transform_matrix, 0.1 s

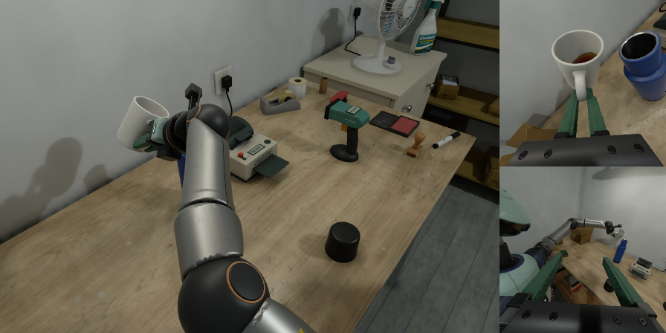R 283 -88 420, 1 98 -18, 100 0 3, 80. L 614 610 263, 56 63 -53, 28 -75 -59, 14. Camera 25 432 672, 78 -5 -63, -7 -100 0
right matrix: -0.034 0.999 0.009 0.283 0.178 -0.003 0.984 -0.088 0.984 0.035 -0.177 0.420; gripper: 0.080
left matrix: 0.777 0.284 0.562 0.614 -0.181 -0.755 0.631 0.610 0.604 -0.591 -0.535 0.263; gripper: 0.014

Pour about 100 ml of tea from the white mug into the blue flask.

right matrix: -0.034 0.999 0.008 0.282 0.177 -0.002 0.984 -0.088 0.984 0.035 -0.177 0.420
left matrix: 0.769 0.282 0.574 0.619 -0.197 -0.749 0.633 0.603 0.608 -0.599 -0.520 0.267; gripper: 0.000
